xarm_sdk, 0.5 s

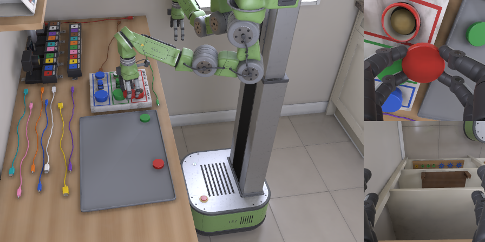R 187 -543 -4, 0 0 -100, 0 100 0, 126, tips 18 -74 147, 18 74 147, -18 74 147, -18 -74 147. L 491 79 82, 0 0 -100, -26 97 0, 36, tips 20 24 146, 18 -28 146, -18 -28 146, -18 26 146. Base. Camera 551 1483 1157, -15 -74 -66, -98 17 3
right.set_servo_cartesian([187.5, -542.8, -4.3, 179.9, -0.1, 180.0])
right.set_gripper_position(850)
right.move_thumb(18.4, -73.8, 146.7)
right.move_index(18.4, 73.7, 146.7)
right.move_middle(-18.4, 73.7, 146.7)
right.move_ring(-18.4, -73.7, 146.7)
left.set_servo_cartesian([491.0, 79.1, 81.8, 179.8, 0.2, -164.9])
left.set_gripper_position(245)
left.move_thumb(19.9, 24.1, 146.3)
left.move_index(18.4, -28.2, 146.2)
left.move_middle(-18.4, -28.4, 145.9)
left.move_ring(-18.4, 25.8, 145.9)
base.move(0.0, 0.0, 0.0)

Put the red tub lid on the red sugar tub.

right.set_servo_cartesian([187.3, -542.8, -4.3, 180.0, -0.1, 180.0])
left.set_servo_cartesian([454.7, 36.5, 73.2, 180.0, -0.2, -175.9])
left.set_gripper_position(146)
left.move_thumb(17.9, 6.1, 139.3)
left.move_index(19.4, -2.2, 137.2)
left.move_middle(-17.4, -3.4, 137.9)
left.move_ring(-17.4, 1.8, 136.9)
base.move(0.0, 0.1, 0.0)
